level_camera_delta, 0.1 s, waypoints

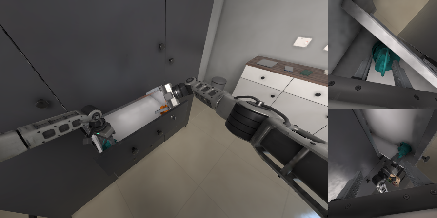R -55 368 458, -89 46 -1, 40 76 -51, 94. L -295 543 337, 3 100 -3, -93 4 36, 46. Base. Head 6 42. Camera 624, 0 67 74, 100 0 0

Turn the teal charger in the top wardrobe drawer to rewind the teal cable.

R500499500501500500500 L500499500500500500460 B500500500 E500500
